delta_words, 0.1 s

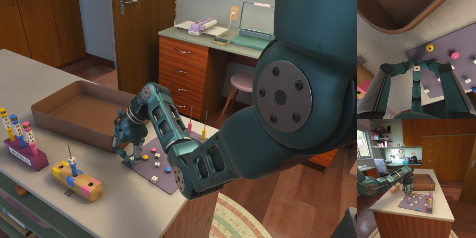R -113 579 619, 0 100 0, 100 0 0, 13, tips 0 -15 152, 14 8 152, -12 7 152. Base. Camera 614, 3 56 83, 100 -6 0

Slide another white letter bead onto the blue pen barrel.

R left 9 up 38 near 5 ccw 2 close 13t500504499i495497498m505497497 B500500500
